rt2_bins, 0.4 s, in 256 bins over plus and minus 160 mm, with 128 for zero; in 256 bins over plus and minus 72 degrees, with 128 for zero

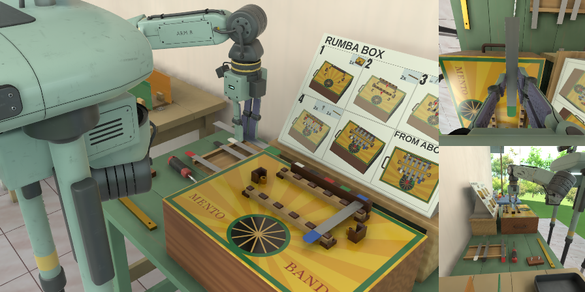R 556 9 259, 0 0 -100, 100 3 0, 21. Base. Camera -74 -634 737, 57 66 -50, 76 -65 0

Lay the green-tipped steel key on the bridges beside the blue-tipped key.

0 119 81 133 128 128 81 254 128 128 128
